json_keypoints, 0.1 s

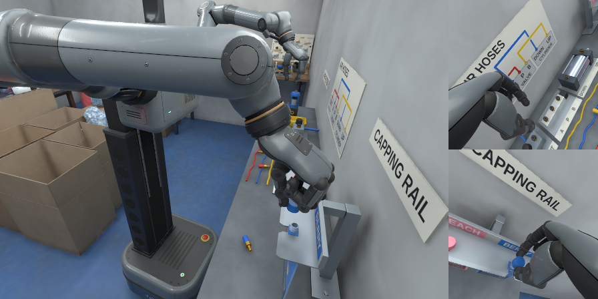R 565 -341 1096, -1 0 -100, 99 -13 -1, 6, tips 16 30 123, 25 61 125, 6 45 64, -13 42 57. L 438 327 1141, -1 0 -100, -95 30 1, 13, tips 17 -26 124, 25 -67 125, 6 -44 75, -13 -40 67. Base. Camera 564 -643 1358, -33 79 -51, 91 41 3
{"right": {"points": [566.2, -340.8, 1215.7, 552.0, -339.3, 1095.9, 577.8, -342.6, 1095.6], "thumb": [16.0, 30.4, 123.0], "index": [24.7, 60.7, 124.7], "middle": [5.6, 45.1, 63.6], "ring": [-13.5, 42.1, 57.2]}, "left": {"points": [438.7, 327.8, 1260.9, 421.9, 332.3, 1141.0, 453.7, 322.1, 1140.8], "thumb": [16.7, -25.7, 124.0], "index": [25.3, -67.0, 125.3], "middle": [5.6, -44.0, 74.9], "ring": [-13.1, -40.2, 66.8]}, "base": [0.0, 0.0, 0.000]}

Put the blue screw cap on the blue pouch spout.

{"right": {"points": [569.4, -350.8, 1206.7, 558.0, -349.3, 1086.9, 577.8, -352.1, 1086.6], "thumb": [19.2, 41.0, 120.0], "index": [23.8, 50.2, 121.5], "middle": [5.6, 44.6, 64.2], "ring": [-13.3, 41.7, 57.5]}, "left": {"points": [438.7, 328.0, 1260.9, 421.9, 332.5, 1141.0, 453.5, 322.4, 1140.8], "thumb": [16.8, -25.7, 124.1], "index": [25.2, -67.1, 125.2], "middle": [5.6, -44.0, 75.0], "ring": [-13.2, -40.2, 66.3]}}
